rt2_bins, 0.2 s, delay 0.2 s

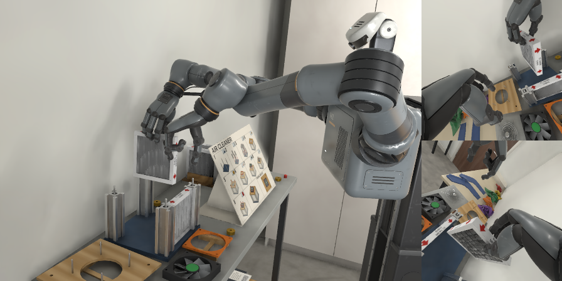R 649 -97 342, 23 -10 -97, 39 92 0, 15, tips 17 30 124, 25 61 125, 6 62 124, -14 60 121. L 560 119 354, 0 -1 -100, -98 20 0, 31, tips 17 -13 124, 26 -79 125, 6 -43 74, -13 -40 67. Base. Camera 502 1084 697, -1 -96 -29, -100 0 6

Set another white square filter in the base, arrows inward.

0 138 156 124 128 128 128 255 128 128 128 128 128 128 128 128 128 128 128 128 128 128 128 128 128 128 172 128 128 128 128 128 128 128 128 128 128 128 128 128 128 128
